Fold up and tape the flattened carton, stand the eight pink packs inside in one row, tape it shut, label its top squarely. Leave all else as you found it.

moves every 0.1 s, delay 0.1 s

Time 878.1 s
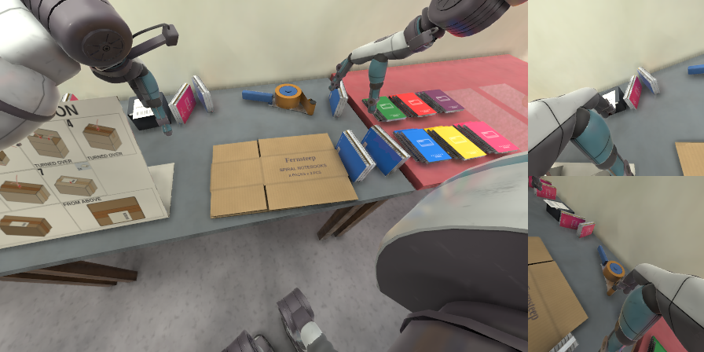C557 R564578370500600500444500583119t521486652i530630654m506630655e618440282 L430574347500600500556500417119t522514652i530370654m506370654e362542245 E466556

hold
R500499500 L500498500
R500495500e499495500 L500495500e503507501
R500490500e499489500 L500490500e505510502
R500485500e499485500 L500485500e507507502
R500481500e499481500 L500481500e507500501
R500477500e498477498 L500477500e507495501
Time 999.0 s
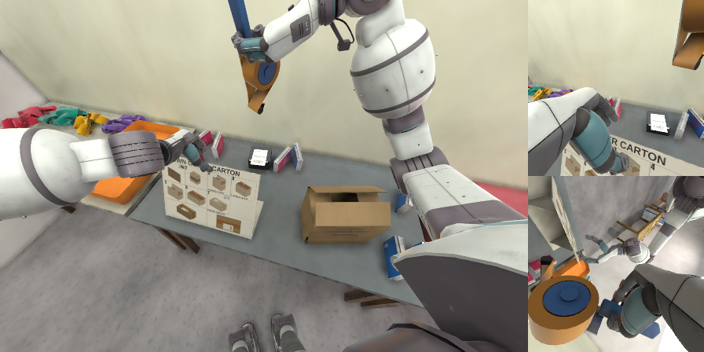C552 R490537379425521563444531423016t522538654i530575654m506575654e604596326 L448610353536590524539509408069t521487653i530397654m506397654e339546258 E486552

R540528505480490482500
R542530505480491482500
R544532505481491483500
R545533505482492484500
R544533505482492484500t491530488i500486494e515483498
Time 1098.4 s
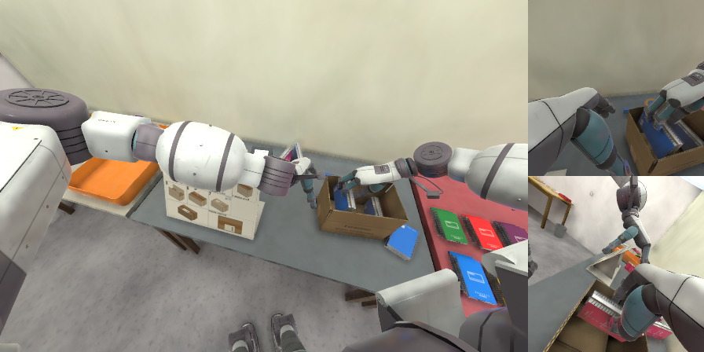C552 R579645338478597506404477515024t521536652i530580654m505581654e669545251 L541630338549587493486500401119t521514652i530370654m506370655e399552317 E486552

R497550499
R498540500
R499529500
R500521500
R500516499
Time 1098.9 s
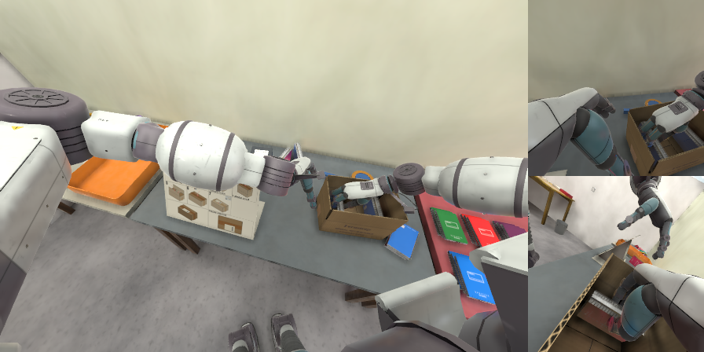C552 R578667338478597506404477515024t521536652i530580654m505581654e666547266 L541630338549587493486500401119t521514652i530370654m506370655e399552317 E486552

R500508499
Rt500519494m501492497
R501503499
hold
R500504499t500515496i500489497m500494498
Rt500505499i500496499m500498499
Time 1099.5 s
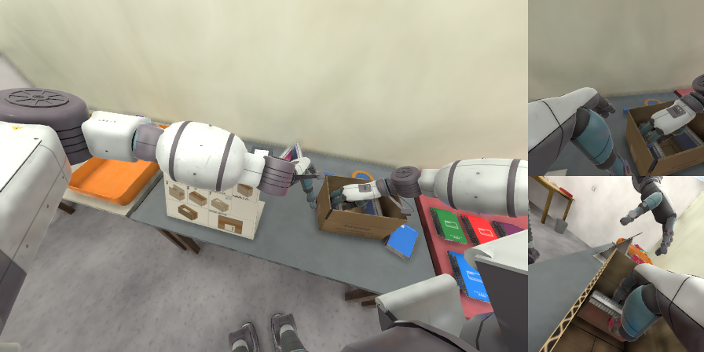C552 R578670338478597506404477515024t521536652i530581654m506581654e666547269 L541630338549587493486500401119t521514652i530370654m506370655e399552317 E486552

R500504499500499499500t500499500i500501500m500501500
hold
Rt500499500m500501500
Rt500499500i500501500
Rt500497500i500503500m500503500
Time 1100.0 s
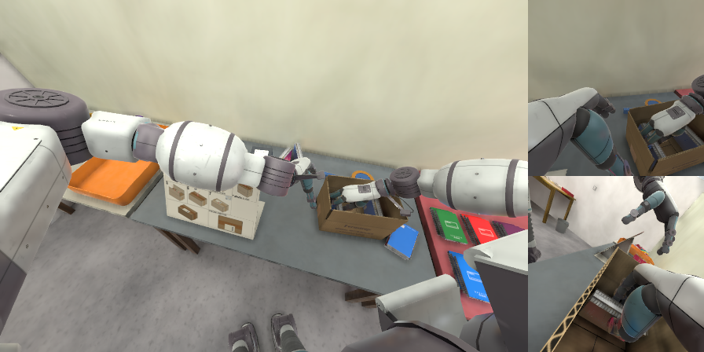C552 R578671338478597506404478514028t521535652i530583655m506583654e665547269 L541630338549587493486500401119t521514652i530370654m506370655e399552317 E486552

Rt500497500i500503500m500503500
hold
hold
hold
Rt500501500
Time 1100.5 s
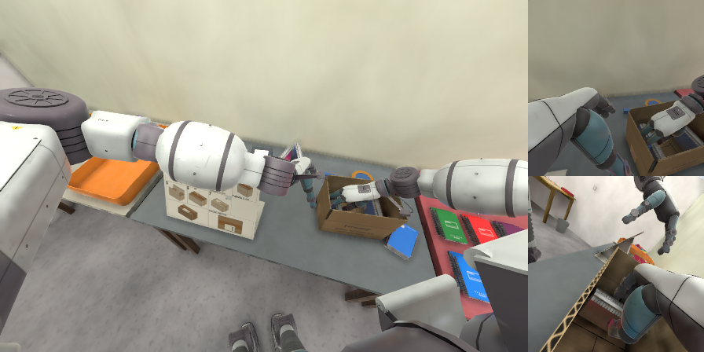C552 R578671338478597506404478514034t520532652i530586655m506586654e665548270 L541630338549587493486500401119t521514652i530370654m506370655e399552317 E486552

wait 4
R500490500
R501480500
R502468500
R503460499
R503452499t501499500
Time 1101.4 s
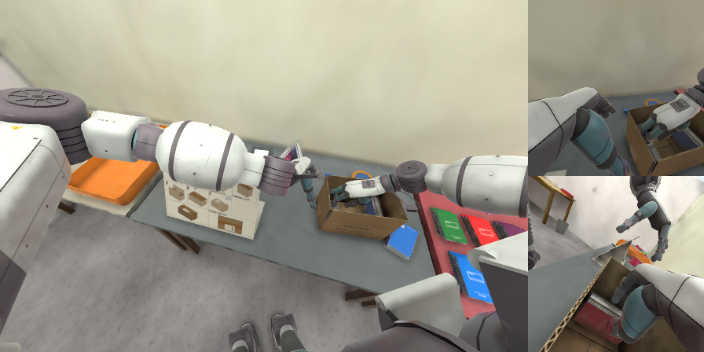C552 R578661338479597506404478514034t520532652i530586655m506586654e667546264 L541630338549587493486500401119t521514652i530370654m506370655e399552317 E486552

R504449499t501498501
R505447499i500501500
R505450499499500501500t500498501
R503468500t500499500
hold
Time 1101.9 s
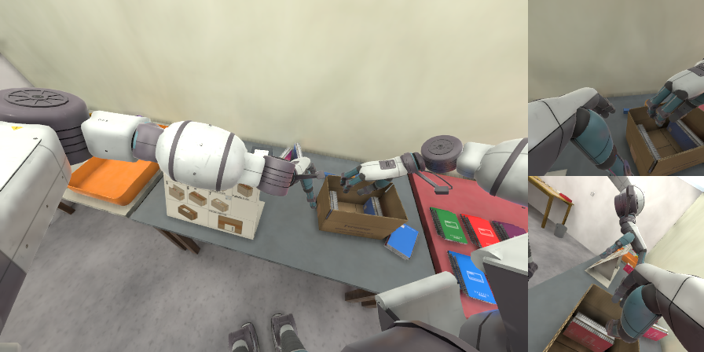C552 R581635338479597506404478514036t521530653i530587655m506586654e670543247 L541630338549587493486500401119t521514652i530370654m506370655e399552317 E486552

R500500501
hold
hold
hold
R511494497
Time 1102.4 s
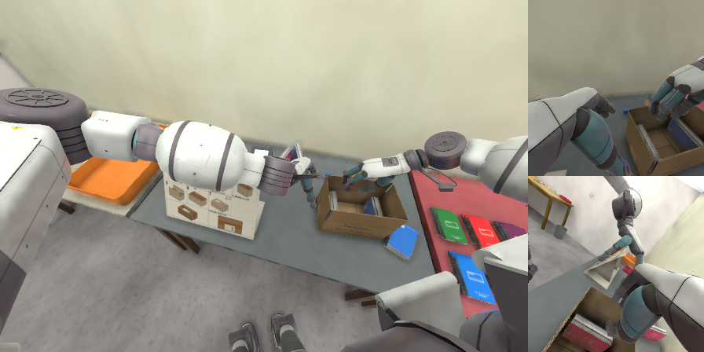C552 R581634338478597505404478514037t521530653i530587655m506586654e670543246 L541630338549587493486500401119t521514652i530370654m506370655e399552317 E486552

R523488496
R530485495
R528486495
R518491497
hold
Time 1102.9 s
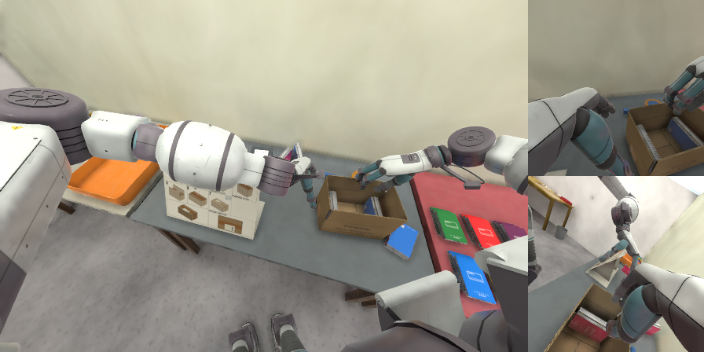C552 R592628336478597506404477514037t521530653i530587655m506586654e671542238 L541630338549587493486500401119t521514652i530370654m506370655e399552317 E486552

R500500501
hold
hold
Rt500491501i500512500m500505500
Rt500470501i500533497m500525499
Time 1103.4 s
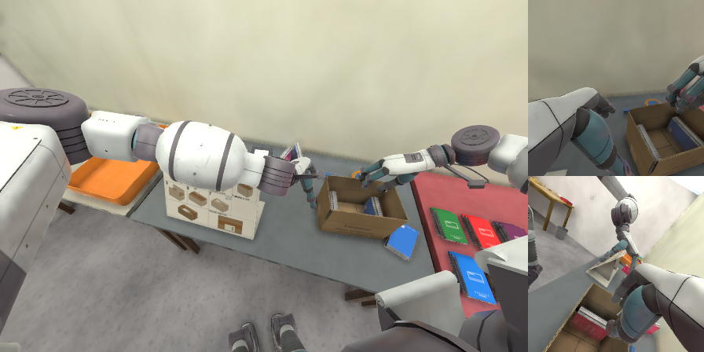C552 R593628336478597505404478514037t521529653i530587655m506586654e671542236 L541630338549587493486500401119t521514652i530370654m506370655e399552317 E486552

Rt500445492i500553488m500547493
Rt499441482i500557479m500562481
Rt499456479m500545482
Rt497477483i500519488
Rt501491491i500509493m500512491
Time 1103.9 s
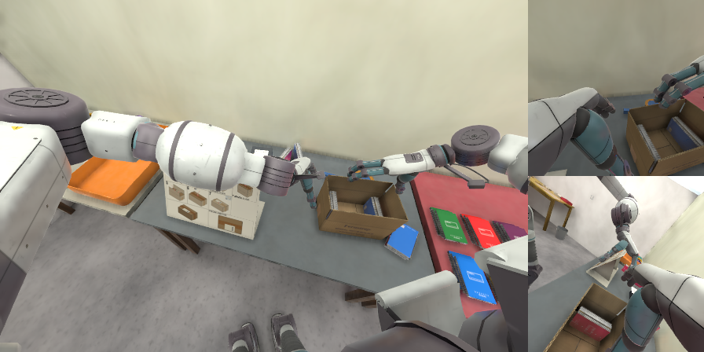C552 R593628336478597505404478514119t520462637i530654636m506652638e671542236 L541630338549587493486500401119t521514652i530370654m506370655e399552317 E486552

hold
Rt502498497
hold
hold
R503477499500503501500t500502501i500497502m500498502
R507455497499507502500t501505504i500494505m500495505
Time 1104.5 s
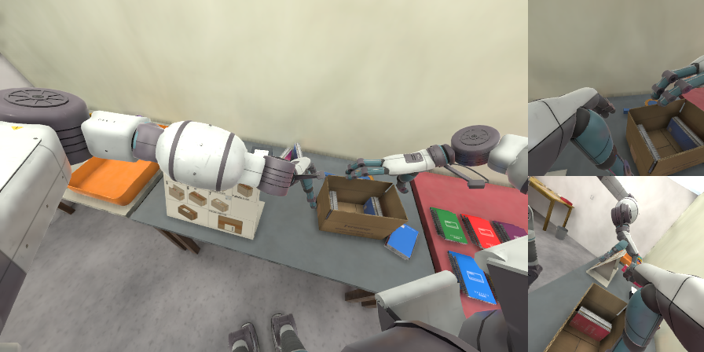C552 R593628336478597505404478514119t521456630i530660631m505660631e671542236 L541630338549587493486500401119t521514652i530370654m506370655e399552317 E486552

R513449492497515503500t501505504
R518459489495521505500t500505505i500496505m500495505
R522474488494524507500t500504505i500497504m500496504e494496451
R524488488494525507500t500503502i500498501m500499501e492496453
R524499489494526507500t500500499i500498501m500499501
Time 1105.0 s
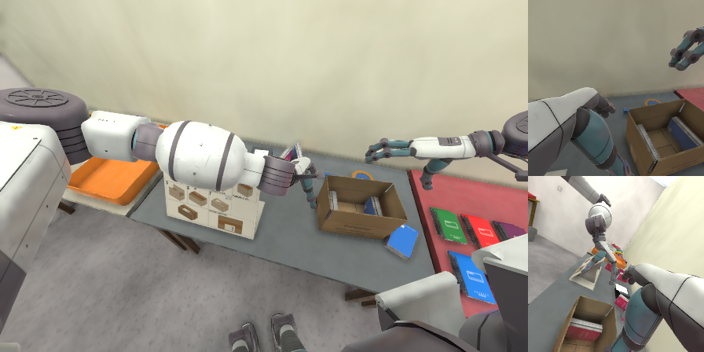C552 R600607332474596507413473542119t521462636i530654637m506654638e670539217 L541630338549587493486500401119t521514652i530370654m506370655e399552317 E486552

R524504489494526507500t500501500i500498501m500499500
R523510487494526506500t500505503i500495503m500497501
R523514487494526506500t500501502i500501500m500499500
R523517487494526506500t500502502i500499501m500499501
R524519488494526506500t500497500i500502499m500501501
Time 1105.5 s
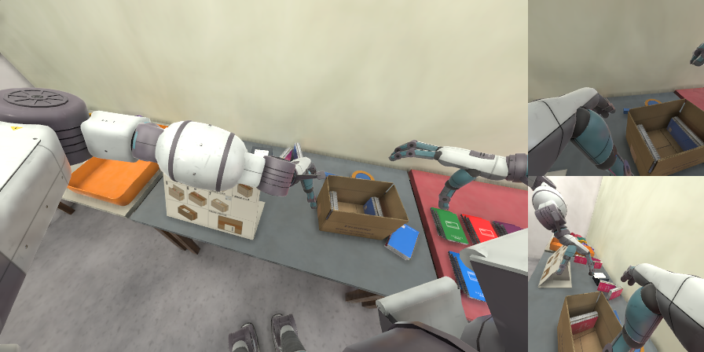C552 R612610326466594510446472579119t522466638i530649639m506652639e664533196 L541630338549587493486500401119t521514652i530370654m506370655e399552317 E486552

R524522488494526506500t500498500
R523525488495525506500i500501499
R522527487495525505500
R522529488494525505500
R522532488494526505500
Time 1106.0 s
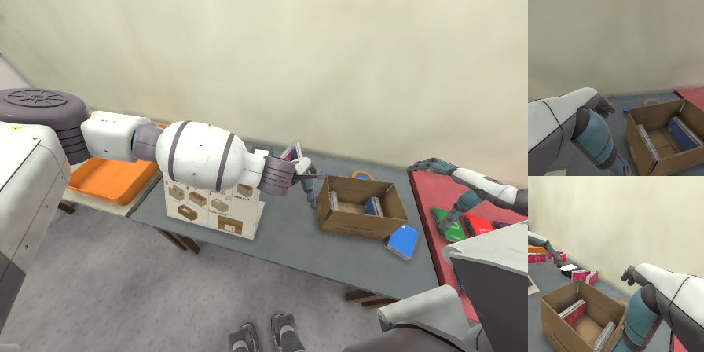C552 R624621320462591517491478597119t522463639i530651638m506653639e660525187 L541630338549587493486500401119t521514652i530370654m506370655e399552317 E486552

R523536488494526505500
R523539487494526505500
R523543488494525505500e509487531
R521548488494524505500e513494539
R519552490494523505500e515501547
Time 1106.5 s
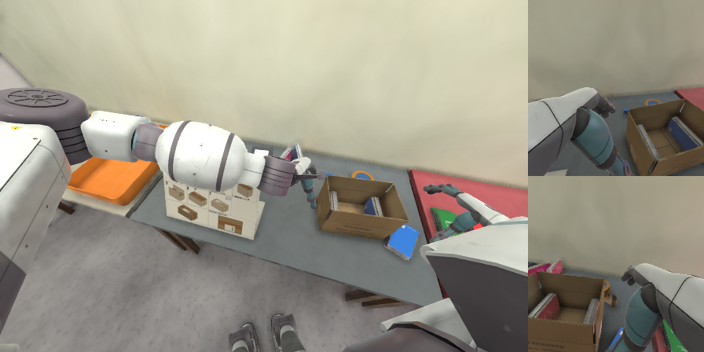C552 R636640314462589526539490592119t522463638i530652638m506653640e661518194 L541630338549587493486500401119t521514652i530370654m506370655e399552317 E486552

R516555492495519503500e516509553
R511554494496513502500e514515554
R505535498498506501500e509512537
R501514500e503504518
R499501499499500499500e500500506
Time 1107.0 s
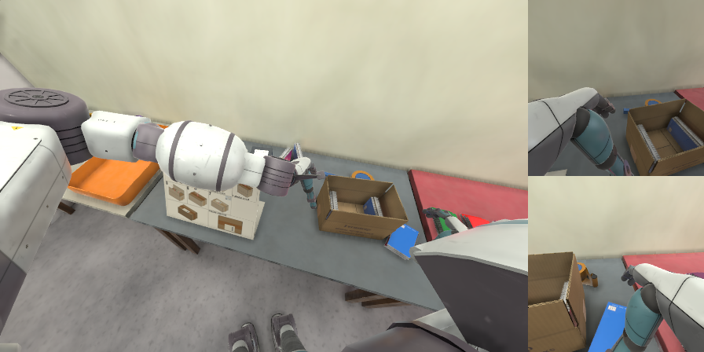C552 R643665310463588531564500577119t522463638i530652638m506653640e668523215 L541630338549587493486500401119t521514652i530370654m506370655e399552317 E486552

hold
R499499500
R500504501
R499520502500501500500e505507528
R498537503e507515554
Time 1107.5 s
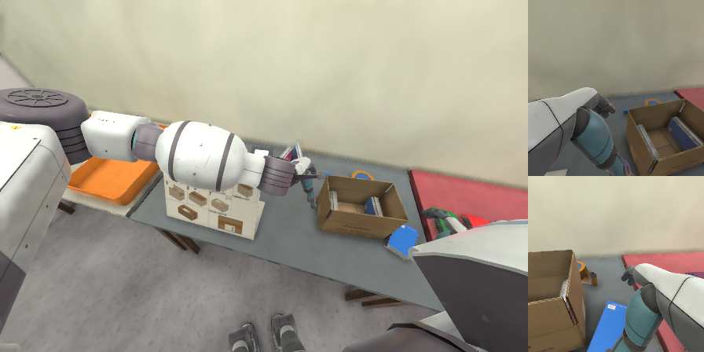C552 R643665310464588530564500577119t522463638i530652638m506653640e668523217 L541630338549587493486500401119t521514652i530370654m506370655e399552317 E486552

R497543503500501499500e505520564
R498539502e501522558
R498531501e499520547
R499524500e499515534
R500514499500501500500e499510519
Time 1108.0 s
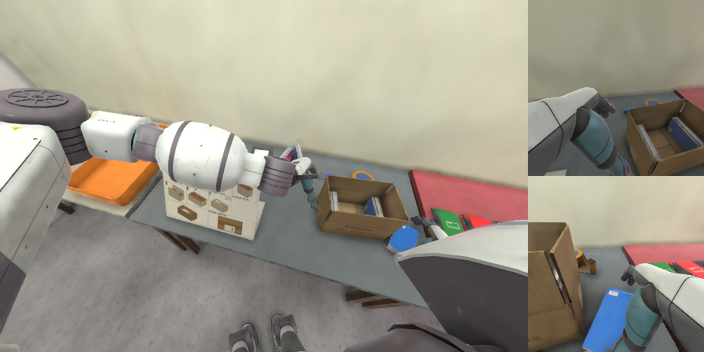C552 R642684310465588531565500576119t522463638i530652638m506653640e670532243 L541630337549587493486500401119t521514652i530370654m506370655e399552316 E486552

hold
hold
Rt500502501i500499501m500497502
Rt500506503i500495504m500493504
Rt500510506i500492507m500490507
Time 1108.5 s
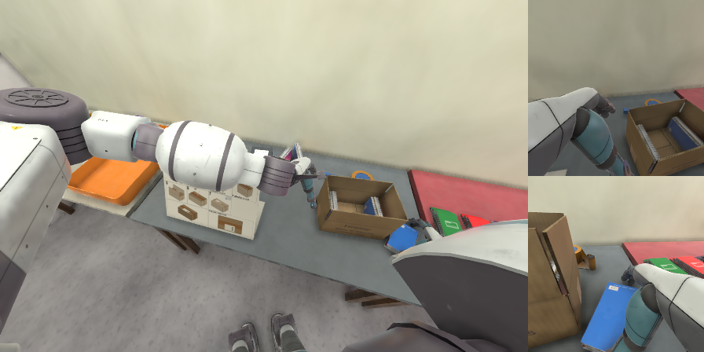C552 R642688311465588531566500575119t522463638i530651638m506652640e670535249 L541630338549587493486500401119t521514652i530370654m506370655e399552317 E486552

Rt500511507i500490508m500489508
Ri500489508m500489508
Ri500488507m500489507
Rt500493497i500489507m500495503
Rt500498498i500496501m500498499
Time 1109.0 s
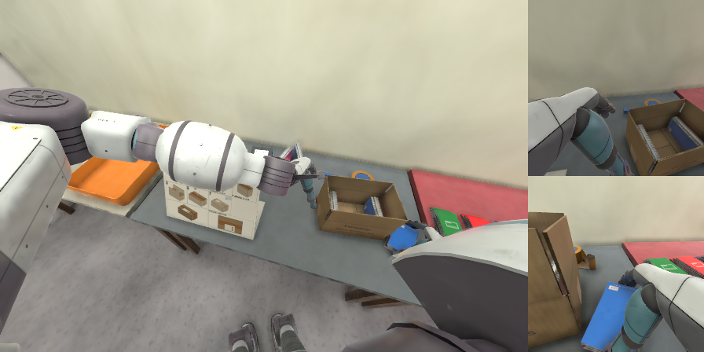C552 R642688311465588531566500575119t522475646i530638649m506638651e670535249 L541630338549587493486500401119t521514652i530370654m506370655e399552317 E486552

Rt500511503i500492501m500497498
Rt500521507i499486502m500493500
Ri499486503
Rt500520505i499479506m500488504
Rt500521504i500478506m500487504
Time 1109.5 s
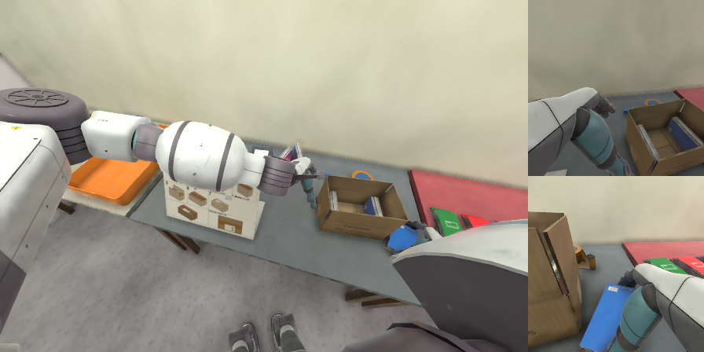C552 R642688311465588531566500575119t522478647i530634650m506634650e670535249 L541630338549587493486500401119t521514652i530370654m506370655e399552317 E486552

Rt499520504
Ri499476506m500486503
Rt497517504i499475507
hold
hold
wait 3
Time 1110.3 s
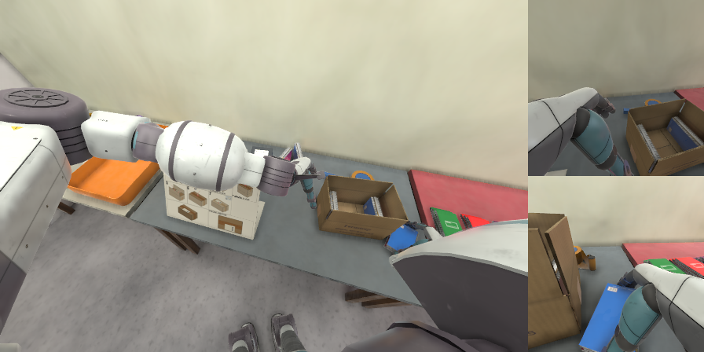C552 R642687311465588531566499575119t523479648i530635651m506634652e670535249 L541630338549587493486500401119t521514652i530370654m506370655e399552317 E486552

hold
R500488500499499500500
R499475499498498498500t497518503i499475506m500487502
R498472495496494493500
R496478490494489487500
R495485487493486483500
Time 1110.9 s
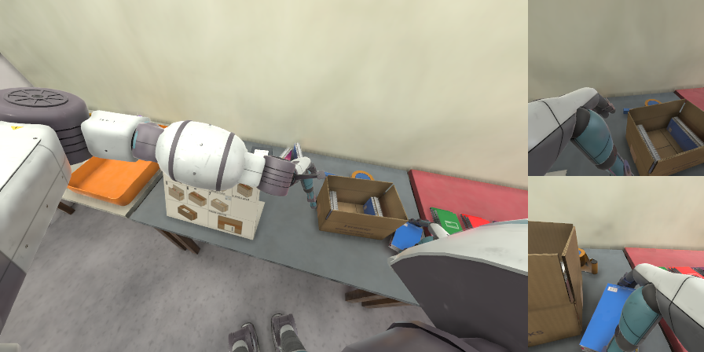C552 R641679309470592526561498579119t522480648i530635651m506634652e670528243 L541630338549587493486500401119t521514652i530370654m506370655e399552317 E486552

R494490488493485483500t497516503
R494493489492486483500
R494493488492486483500i500473506
R494493487492485482500
R494493486492485482500e498492504
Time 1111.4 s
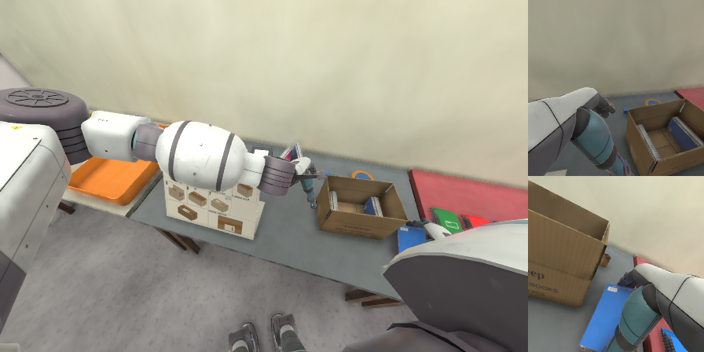C552 R640675301496600508537494593119t522479648i531635651m506634653e668519243 L541630338549587493486500401119t521514652i530370654m506370655e399552317 E486552

R493494486492486482500
R493494486493486482500
R494496486494485482500
R494497486496485482500
R493500485499486482500
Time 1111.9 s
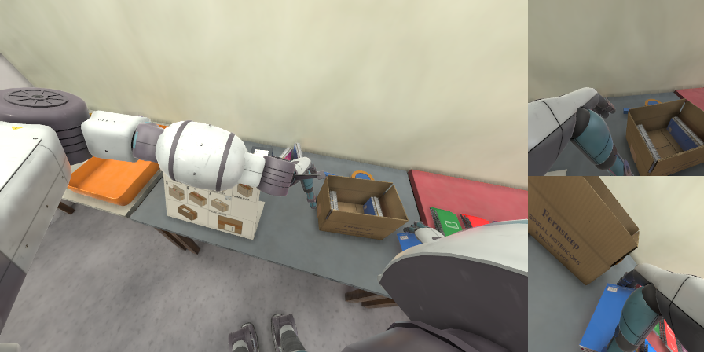C552 R638672294528596500509497600119t522479648i531635651m506634653e668517247 L541630338549587493486500401119t521514652i530370654m506370655e399552317 E486552

R494502483502486481500
R495504482504486481500
R495505482504485481500t497515503i498472506
R494505482504485481500
R495505483504486481500
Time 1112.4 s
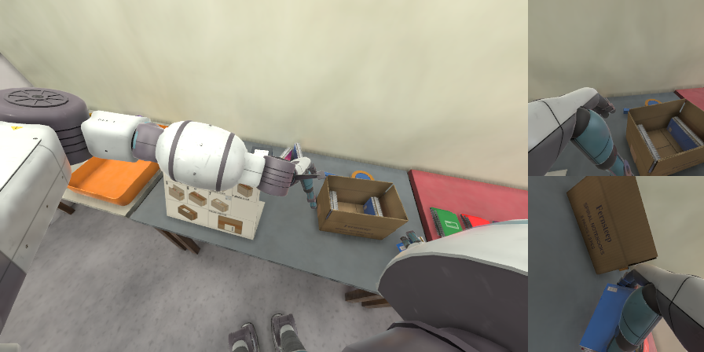C552 R636673285559579518478494597119t522479648i531634651m506634653e668532257 L541630338549587493486500401119t521514652i530370654m506370655e399552317 E486552

R495505483504486481500
R496505482504486481500
R496505482504486481500
R497506483504487482500
R497509488503490486500
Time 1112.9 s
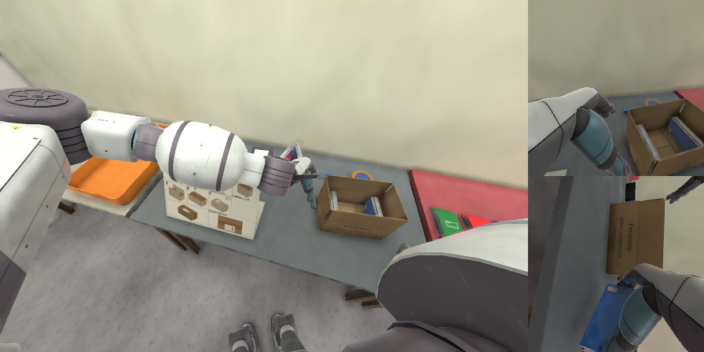C552 R635675277574554541453498588119t522479648i530634651m506634653e667552262 L541630338549587493486500401119t521514652i530370654m506370655e399552317 E486552

R498513492502493491500
R499516497501497495500t496514502i499471506
R499516499
R500510500
hold
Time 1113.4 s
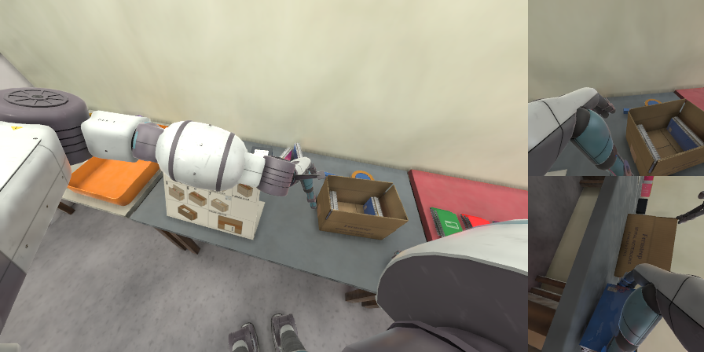C552 R634682275575546547447500585119t522479648i531634651m506634653e665562264 L541630338549587493486500401119t521514652i530370654m506370655e399552317 E486552

hold
hold
R500502500
R500504500
hold
Rt495514503i501470506m502488502
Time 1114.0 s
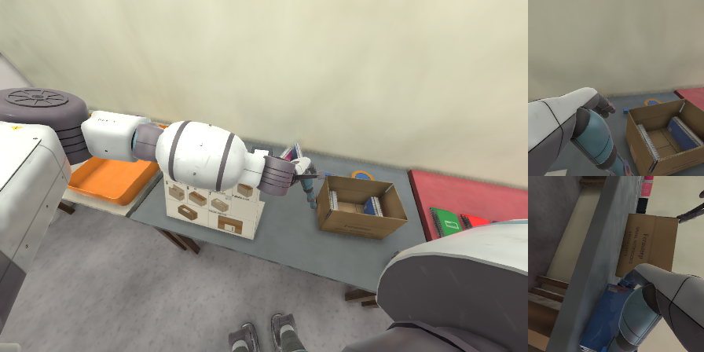C552 R634682275575546547447499585119t522479648i529634651m505633653e665563264 L541630338549587493486500401119t521514652i530370654m506370655e399552317 E486552

R499502501
hold
R500503501t502511503i501478505m502492501
Rt498504501i500493502m500497500
Rt500501500i500501500m500501500
Rt500500499i500501500m500501500
Rt500500499i501500499m500501499
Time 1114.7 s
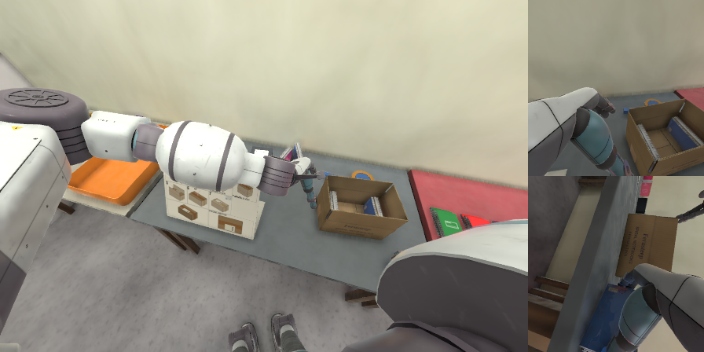C552 R635683275575546547447499585119t522477647i528635651m505634652e665564264 L541630338549587493486500401119t521514652i530370654m506370655e399552317 E486552

Rt500499499i501500499m500501499
Rt500497498i500502498m500503497
Rt501494496i500509494m501508494
Rt500490493i501511492m501512492
Rt497490493i501512491m501512492
